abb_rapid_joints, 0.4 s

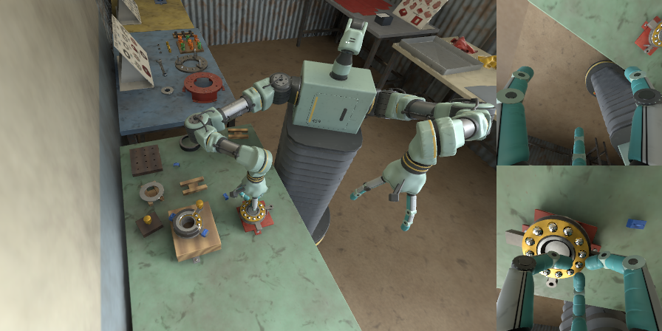R joints 73 52 -72 118 -139 122 7, 432 -254 55, 0 0 -100, -97 -25 0, 21, tips 0 -19 132, 16 9 132, -16 9 133. L joints 122 18 -101 68 -106 126 -84, 543 108 332, 0 0 -100, 0 -100 0, 142, tips 0 82 147, 71 -41 147, -71 -41 147. Torso joints 341. Base. Camera 1014 -247 928, -66 -4 -75, -15 99 7
T_ROB_R: MoveAbsJ [73.4,52.2,-71.8,118.4,-139.3,122.5,7.3], vmax, fine, tool0;
T_ROB_R: g_MoveTo 21.5;
T_ROB_R: Set_thumb [0.0,-19.1,132.4];
T_ROB_R: Set_index [16.2,9.1,132.0];
T_ROB_R: Set_middle [-16.1,9.3,133.2];
T_ROB_L: MoveAbsJ [122.4,17.7,-100.5,68.0,-106.2,126.4,-84.4], vmax, fine, tool0;
T_ROB_L: g_MoveTo 142.1;
T_ROB_L: Set_thumb [0.0,82.0,146.6];
T_ROB_L: Set_index [71.1,-41.0,146.5];
T_ROB_L: Set_middle [-71.1,-41.1,146.5];
Set_torso [341.2];
Set_base [0.0,0.0,0.0];

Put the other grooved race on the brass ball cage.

T_ROB_R: MoveAbsJ [77.9,52.2,-71.5,118.5,-137.2,126.0,6.0], vmax, fine, tool0;
T_ROB_R: g_MoveTo 21.6;
T_ROB_R: Set_index [16.3,9.1,132.0];
T_ROB_R: Set_middle [-16.1,9.3,132.2];
Set_base [0.1,0.1,0.0];
